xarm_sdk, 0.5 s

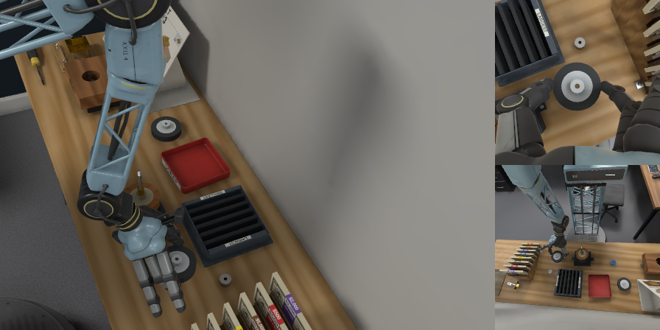R 539 -195 887, 46 -21 -86, -43 -90 -1, 85, tips 0 -56 176, 30 126 155, 0 52 178, -30 122 160. Camera 297 -812 1944, 37 57 -74, 89 -45 9
arm.set_servo_cartesian([539.2, -195.4, 887.0, -179.6, -30.2, -25.6])
arm.set_gripper_position(473)
arm.move_thumb(0.0, -55.6, 176.2)
arm.move_index(30.3, 126.3, 155.3)
arm.move_middle(0.0, 52.4, 178.1)
arm.move_ring(-30.3, 121.8, 159.6)

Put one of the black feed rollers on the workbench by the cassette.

arm.set_servo_cartesian([539.5, -198.0, 831.1, -179.6, -30.2, -23.0])
arm.set_gripper_position(392)
arm.move_thumb(0.0, -52.0, 176.1)
arm.move_index(30.3, 126.4, 155.2)
arm.move_middle(0.0, 44.7, 177.7)
arm.move_ring(-30.3, 125.2, 156.4)
